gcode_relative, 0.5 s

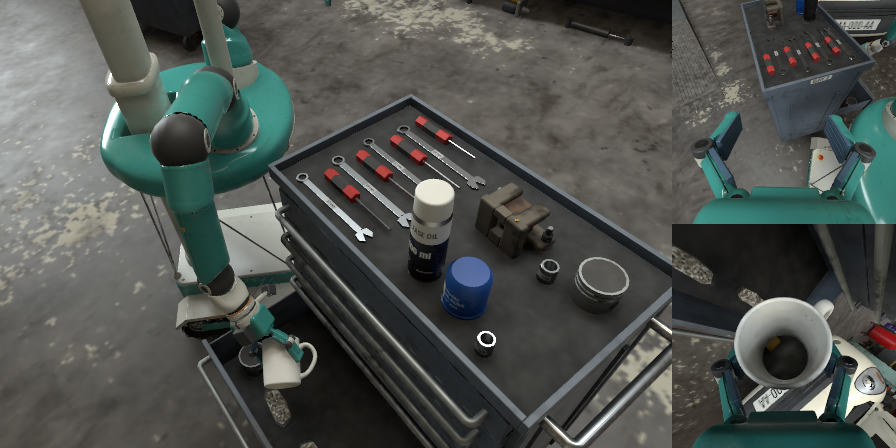R 142 -682 612, 43 -41 -80, 82 -20 54, 76. L 402 28 1044, 23 -84 -50, -97 -21 -10, 96. Camera 254 -1184 1574, 4 67 -74, 99 -12 -6

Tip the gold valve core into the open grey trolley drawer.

T1 G91 G1 X16.7 Y-4.9 Z-88.6 A-9.7 B4.6 C17.2 S66.6
